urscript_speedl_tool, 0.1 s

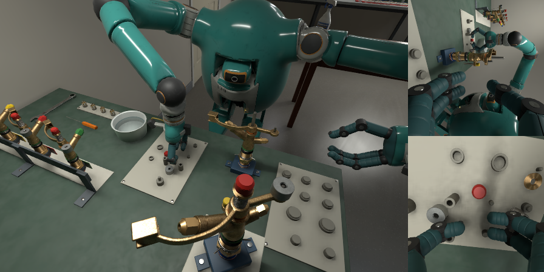R -77 509 450, 0 100 1, 20 -1 98, 28, tips 0 -23 129, 12 22 131, -12 22 131. L 312 338 337, -85 34 39, -28 -94 22, 30, tips 0 24 145, 12 -23 146, -12 -23 146. Base. Camera 537, 1 69 73, 100 -2 0

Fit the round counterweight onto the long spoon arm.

speedl(in_tool([0.027, -0.062, -0.031, -0.03, -0.01, -1.39]), a=5) # right
rq_move(183) # right
set_thumb([0.000, 0.000, 0.000]) # right
set_index([0.000, 0.000, 0.000]) # right
set_middle([0.000, 0.000, 0.000]) # right
speedl(in_tool([0.000, 0.000, 0.000, 0.00, 0.00, 0.00]), a=5) # left
rq_move(193) # left
set_thumb([0.000, 0.000, 0.000]) # left
set_index([0.000, 0.000, 0.000]) # left
set_middle([0.000, 0.000, 0.000]) # left
set_base([0.000, 0.000, 0.00])
